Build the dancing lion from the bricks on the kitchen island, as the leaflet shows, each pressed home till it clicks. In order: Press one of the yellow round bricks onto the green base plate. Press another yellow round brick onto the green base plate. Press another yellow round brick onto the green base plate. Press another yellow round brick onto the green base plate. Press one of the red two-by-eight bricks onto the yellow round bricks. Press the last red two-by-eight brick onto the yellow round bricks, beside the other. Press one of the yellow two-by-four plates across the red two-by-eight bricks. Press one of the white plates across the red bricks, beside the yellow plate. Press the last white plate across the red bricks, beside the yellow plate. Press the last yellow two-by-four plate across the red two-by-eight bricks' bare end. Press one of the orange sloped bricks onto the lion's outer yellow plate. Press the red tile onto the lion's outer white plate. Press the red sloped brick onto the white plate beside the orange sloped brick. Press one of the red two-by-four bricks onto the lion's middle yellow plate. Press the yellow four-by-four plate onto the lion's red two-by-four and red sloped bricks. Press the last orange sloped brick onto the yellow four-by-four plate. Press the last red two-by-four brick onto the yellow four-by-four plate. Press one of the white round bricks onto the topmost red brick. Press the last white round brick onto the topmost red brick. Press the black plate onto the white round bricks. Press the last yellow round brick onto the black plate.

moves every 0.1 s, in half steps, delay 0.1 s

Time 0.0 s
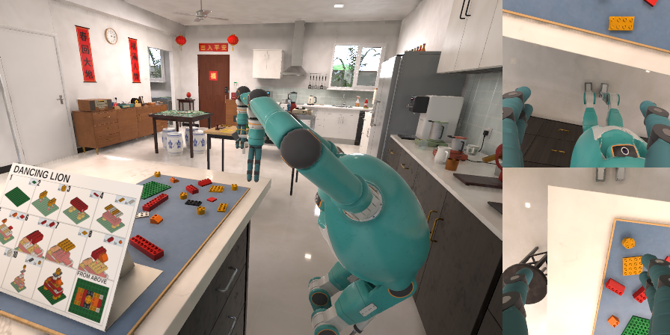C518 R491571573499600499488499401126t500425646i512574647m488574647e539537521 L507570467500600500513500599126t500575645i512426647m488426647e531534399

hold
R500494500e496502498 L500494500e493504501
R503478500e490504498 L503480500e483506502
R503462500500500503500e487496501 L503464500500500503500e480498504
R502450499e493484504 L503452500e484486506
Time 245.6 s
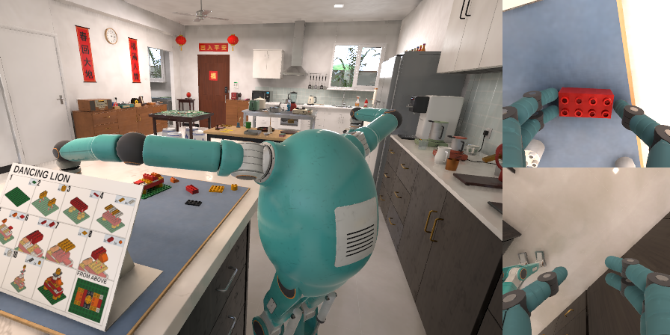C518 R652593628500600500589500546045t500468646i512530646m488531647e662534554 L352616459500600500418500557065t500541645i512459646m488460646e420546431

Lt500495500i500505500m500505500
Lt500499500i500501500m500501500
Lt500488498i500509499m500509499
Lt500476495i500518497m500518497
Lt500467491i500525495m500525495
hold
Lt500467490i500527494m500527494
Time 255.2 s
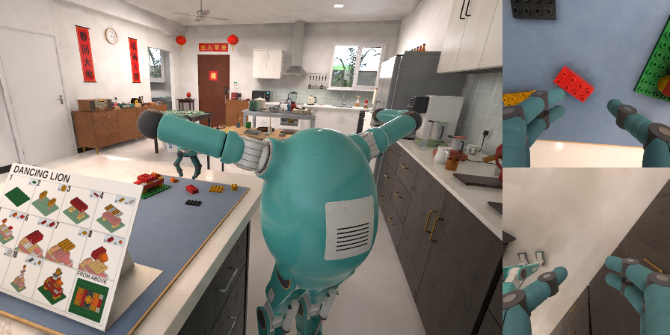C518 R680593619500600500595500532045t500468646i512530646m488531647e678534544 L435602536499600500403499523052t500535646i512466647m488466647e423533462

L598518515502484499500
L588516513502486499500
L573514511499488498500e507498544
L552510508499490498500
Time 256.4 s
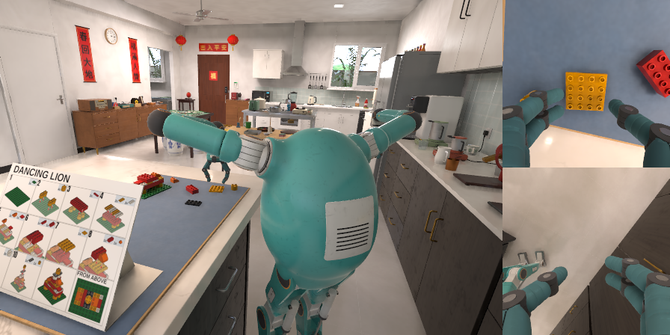C518 R680593619500600500595500532045t500468646i512530646m488531647e678534544 L464608540500600500400500507054t500536645i512465647m488465647e425534478

L501528502
L500528503500502500500
L500524500t500496500i500504500m500504500
L500516500t500495500i500505500m500505500
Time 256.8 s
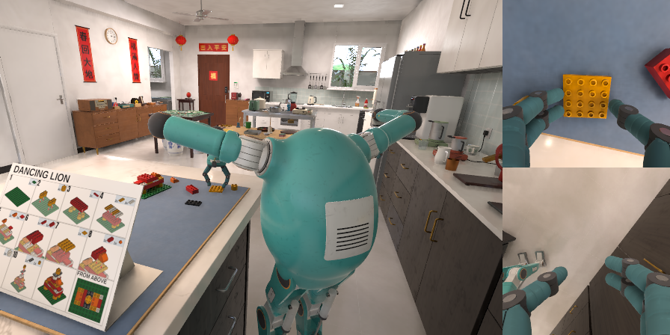C518 R680593619500600500595500532045t500468646i512530646m488531647e678534544 L464614540500600500400500508053t500536645i512465647m488465647e424537479

L500508500t500495500i500505500m500505500
L500504500t500495500i500505500m500506500
Lt500495500i500505500m500501500
Lt500495500i500499500
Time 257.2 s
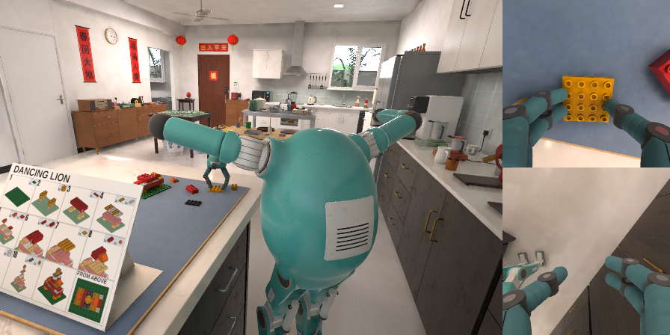C518 R680593619500600500595500532045t500468646i512530646m488531647e678534544 L464615540500600500400500508043t500530646i512470647m488470647e424538480

Lt500495500i500499500m500499500
Lt500495500
Lt500494500
Lt500494500
Lt500494500
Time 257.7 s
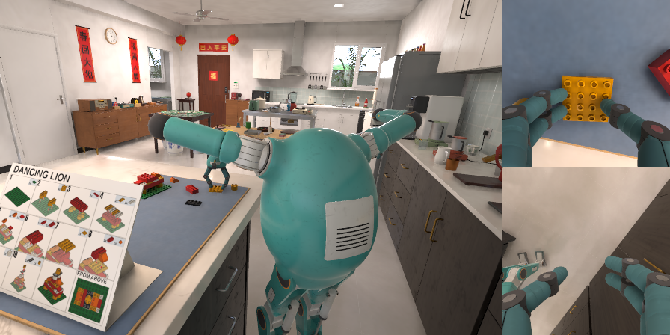C518 R680593619500600500595500532045t500468646i512530646m488531647e678534544 L464615540500600500400500508039t500525646i512469647m488469647e424538480

Lt500495498i500504499m500504499
Lt500492497i500506499m500507499
Lt500491497i500507499
Lt500490497m500507499
L502500499t500489497i500507499m500507499
L502496499t500488496i500508498m500507498
L500490500t500487496m500508498
L494480500500498500500
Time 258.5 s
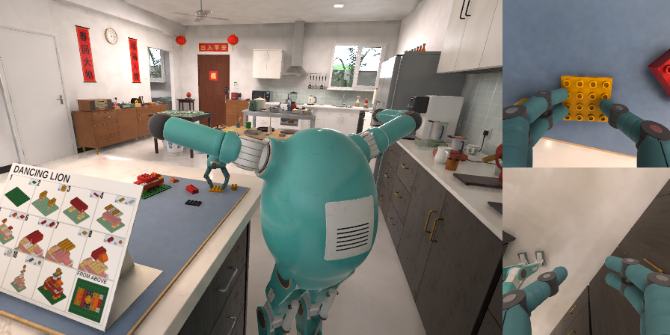C518 R680593619500600500595500532045t500468646i512530646m488531647e678534544 L464614540500600500400500508037t500524646i512470647m488470647e424537479

L486472499500494500500t500486496i500510498m500510498
L470466496500488500500t500485495i500511498m500511498
L457464493500482500500
L438464490500474500500t500484494i500513497m500512497
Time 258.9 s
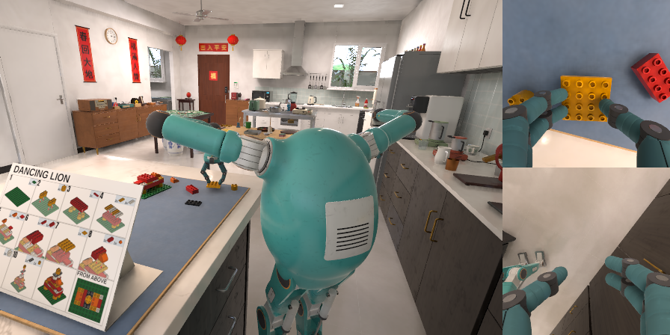C518 R680593619500600500595500532045t500468646i512530646m488531647e678534544 L460608539500600500400500501037t500524646i512470647m488470647e424535476

L427466489500468500500
L417468487500466500500t500482493i500514496m500514496
L414468487500464500500
L414470487498464501500
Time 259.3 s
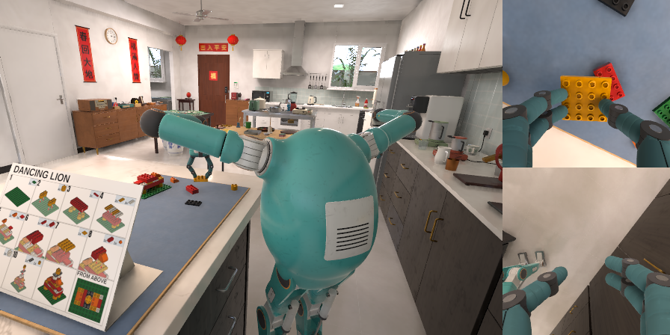C518 R680593619500600500595500532045t500468646i512530646m488531647e678534544 L443600537501600500403501478037t500524646i512470647m488470647e423533466

L414470487498464501500
L414470487500464500500
L414470487501464502500
L414476487500464503500e502492490
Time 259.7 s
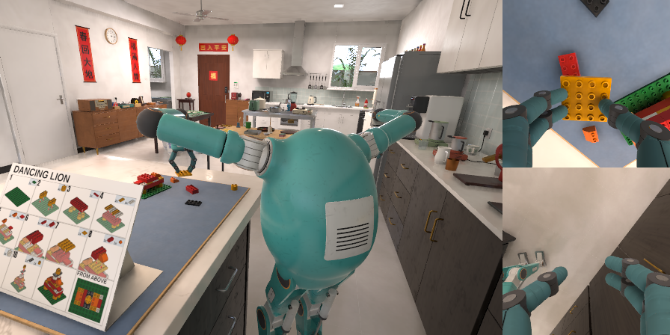C518 R680593619500600500595500532045t500468646i512530646m488531647e678534544 L424594534501600500412501452037t500524646i512470647m488470647e423532460

L413482485498464501500e502494496
L412488487500464500500e500500503
L412498487500464500500e500502506
L413504488500466503500e499506511
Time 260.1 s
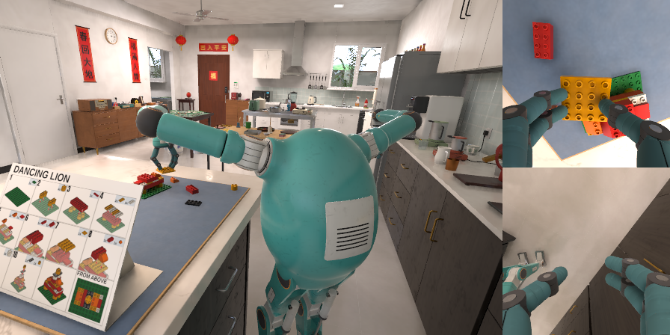C518 R680593619500600500595500532045t500468646i512530646m488531647e678534544 L405590531501600500429501430037t500524646i512470647m488470647e423531459

L417510487500468503500
L430514489498472501500
L445512492500478500500
L466510495501486502500
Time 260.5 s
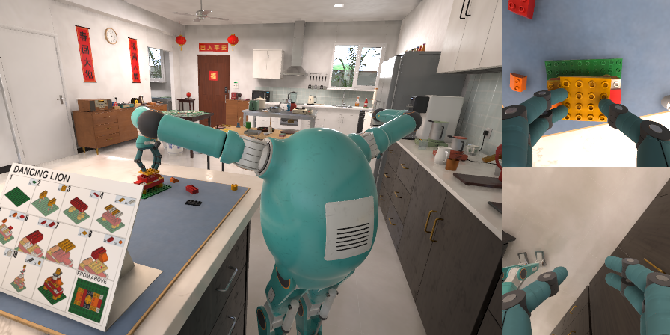C518 R680593619500600500595500532045t500468646i512530646m488531647e678534544 L388592529501600500447500415037t500524646i512470647m488470647e423533462

L482508497500492503500
L492504499
L497502500
hold
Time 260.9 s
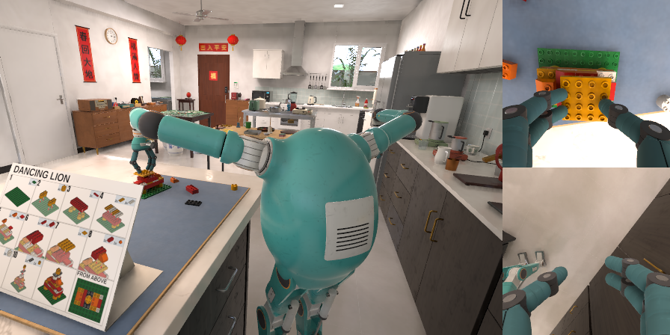C518 R680593619500600500595500532045t500468646i512530646m488531647e678534544 L384594529500600500451500413037t500524646i512470647m488470647e423534464

hold
L502502499502502499500
L502506499504502499500
L500508497504502499500
L500506497
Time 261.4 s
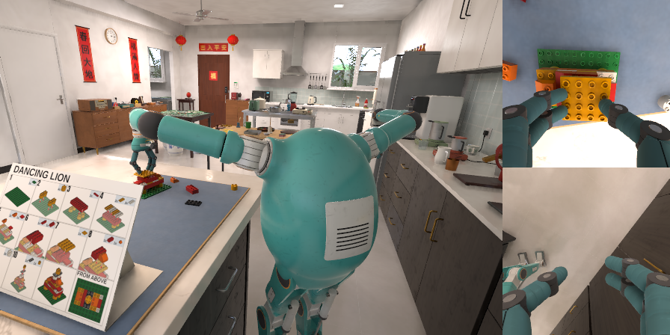C518 R680593619500600500595500532045t500468646i512530646m488531647e678534544 L385594528500600501451501413037t500524646i512470647m488470647e423534463

L500504500502502499500
hold
hold
hold
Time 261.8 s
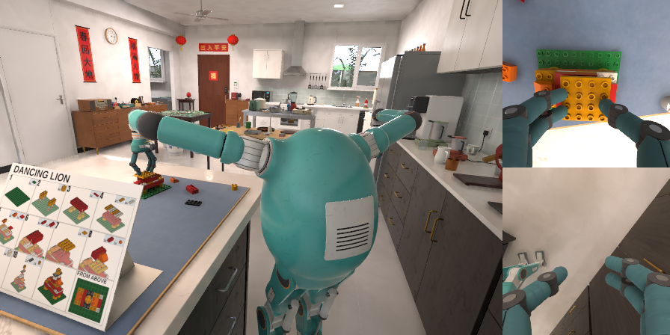C518 R680593619500600500595500532045t500468646i512530646m488531647e678534544 L385595528501600503450503414037t500524646i512470647m488470647e423535463

hold
L502502499t500474489i500521494m500521494
L502504499t500470486i500525492m500524492
L500508500t500470485m500525492
L500512500498500501500
L500514500t500469485
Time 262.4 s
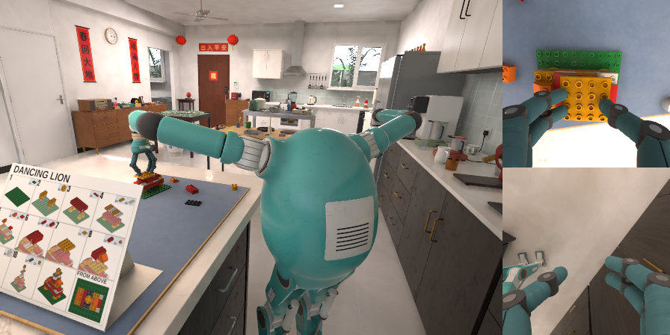C518 R680593619500600500595500532045t500468646i512530646m488531647e678534544 L385596528501600503450503414037t500524645i512470647m488470647e423535462

L500522500
L500528500496500501500
L500534500
L500538500
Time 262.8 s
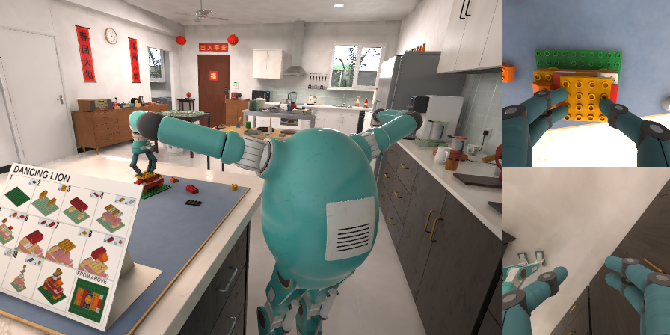C518 R680593618500600500595500532045t500468646i512530646m488531647e678534544 L385597528499600503450502414037t500524645i512470647m488470646e423535462

L499536498
L499532498
L499526498
L499518498497500497500
L499512498500500497500
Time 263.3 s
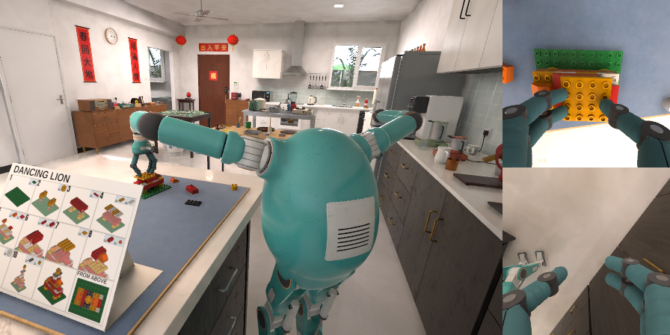C518 R680594618500600500595500532045t500468646i512530646m488531647e678534544 L385597528499600503450502414037t500524645i512470647m488470646e422535463

L499508498
hold
hold
hold
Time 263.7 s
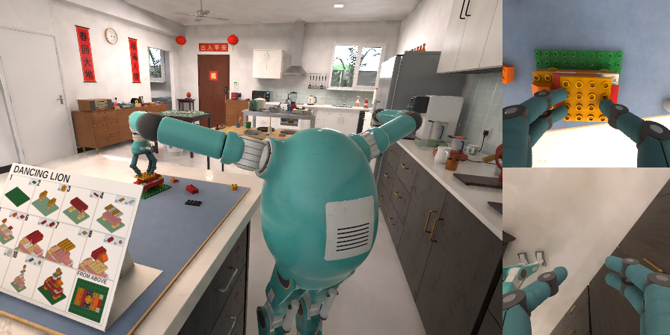C518 R680593619500600500595500532045t500468646i512530646m488531647e678534544 L385597528500600503450503414037t500524645i512470647m488470646e422535462

hold
L500506500t500470486m500524493
Lt500478491i500519495m500518495
L500504500t500496498i500507498m500506499
L500502500t500508500i500498500m500498500
L500500500t500511500i500497500m500497500
L499496498t500512501i500496500m500495501
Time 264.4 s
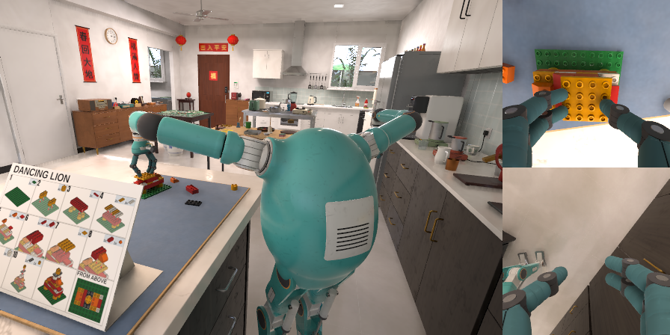C518 R680593619500600500595500532045t500468646i512530646m488531647e678534544 L385597528500600503450503414038t500525645i512470647m488471646e422535462

L501488502500504500500t500506501
L504480505500508500500t500501500i500501500m500499500
L508478512500514500500t500493499i500505499m500505499
L510480518500522500500t500496500i500503500m500504500
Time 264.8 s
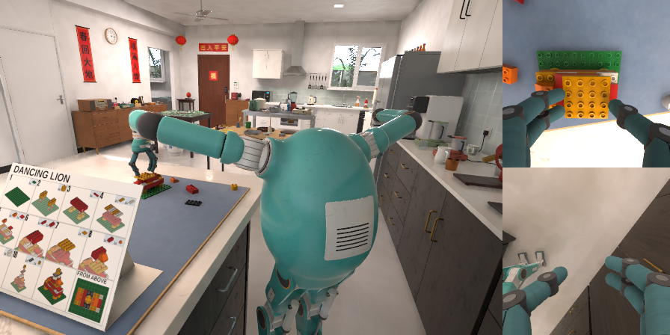C518 R680593619500600500595500532045t500468646i512530646m488531647e678534544 L385595529501600503447503415052t500535646i512467647m488466647e423535462

L514488522500528500500t500493499i500505499m500505499
L517494525498534501500t500487497i500511498m500511498
L519498528497536500500t500501500i500499500m500499500
L519498528499538498500m500497501
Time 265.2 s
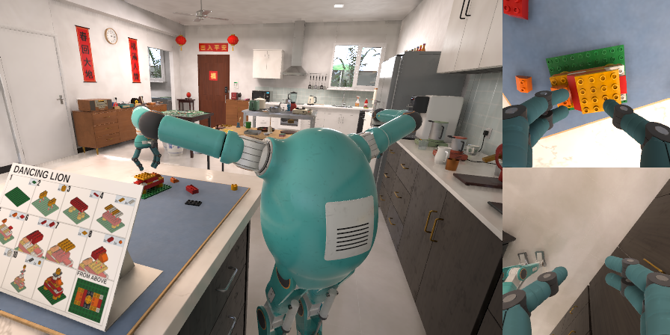C518 R680593619500600500595500532045t500468646i512530646m488531647e678534544 L388591533501600502431502428037t500527644i512473646m488473646e423534465

L519498528500538500500
L518498527500538500500i500497501
L519498528500538500500e504494523
L519498528500536500500
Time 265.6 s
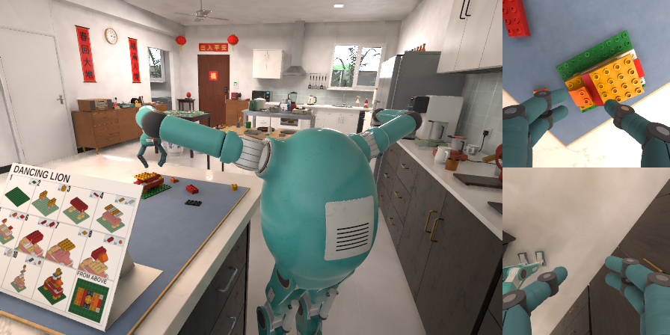C518 R680593619500600500595500532045t500468646i512530646m488531647e678534544 L392591539501600502413502450043t500531645i512470646m488470647e423535470

L521498527500536500500
L518498527500536500500
L518500527500538500500
L517504525500536500500
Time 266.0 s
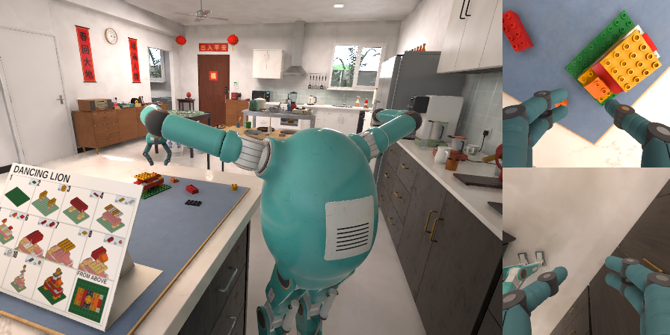C518 R680593619500600500595500532045t500468646i512530646m488531647e678534544 L397590545501600501403502476044t500531645i512470647m488470647e424534475

L515510524498536501500
L514516519498536501500
L513522518500536500500
L512526516500538500500
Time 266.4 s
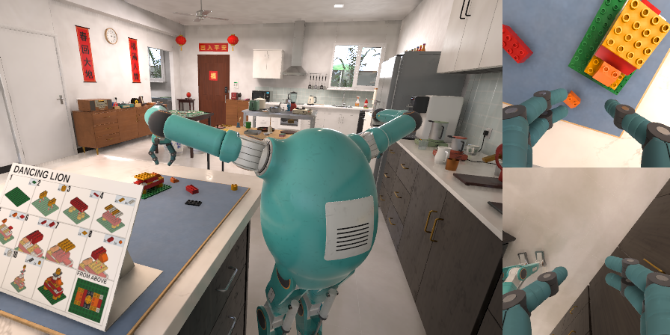C518 R680593619500600500595500532045t500468646i512530646m488531647e678534544 L400592550501600500400501504044t500531645i512470647m488470647e425535480

L512528516500538500500
L513528518500538500500
L513526518500536500500
L512526516500536500500
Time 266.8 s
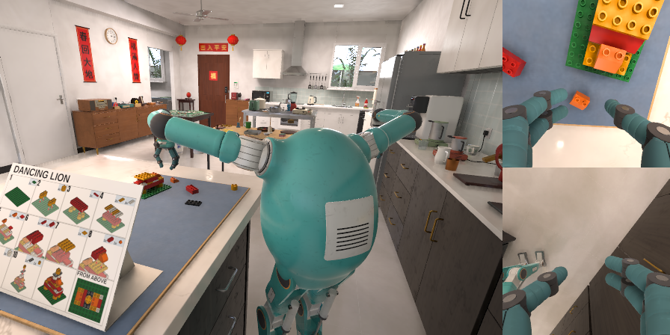C518 R680593619500600500595500532045t500468646i512530646m488531647e678534544 L403598554501600500405501532044t500531645i512470647m488470647e425538483

L510526518501538502500
L510526518501536502500
L510524515500532500500
L510520512500526500500
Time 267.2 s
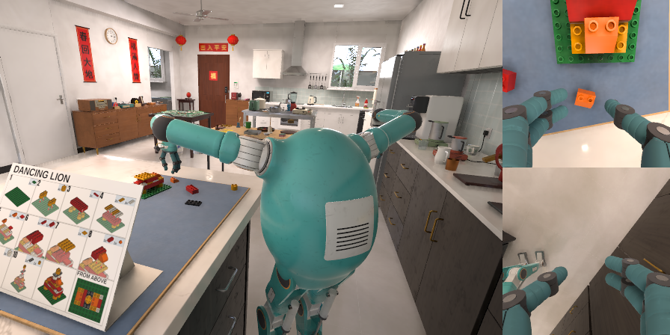C518 R680593619500600500595500532045t500468646i512530646m488531647e678534544 L405603558500600500418500557044t500531645i512470647m488470647e426541486

L508514509500518500500
L504508505500512500500
L500504503500506500500
hold
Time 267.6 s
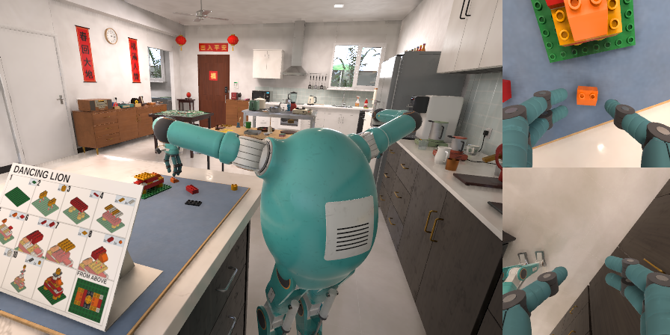C518 R680593619500600500595500532045t500468646i512530646m488531647e678534544 L407607560500600500428500569044t500531645i512470647m488470647e426543488

hold
hold
L500506500
L501514502
L501524502500502500500
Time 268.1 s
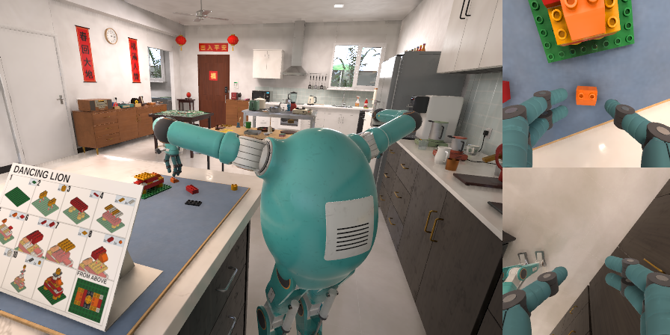C518 R680593619500600500595500532045t500468646i512530646m488531647e678534544 L407607560500600500428500570044t500531645i512470647m488470647e426543488

L501530502
L501530502
L500526500t500496500i500504500m500504500
L500518500i500505500m500505500
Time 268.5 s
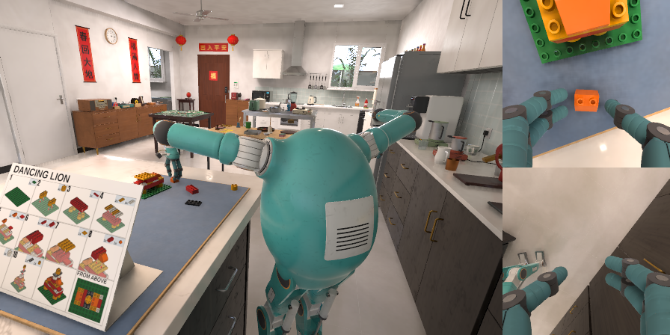C518 R680593619500600500595500532045t500468646i512530646m488531647e678534544 L407613560500600500429500570044t500531645i512470647m488470647e426545488

L501510502t500496500i500505500m500505500
Lt500496500i500505500m500505500
Lt500496500i500505500m500505500
Lt500496500i500505500m500505500
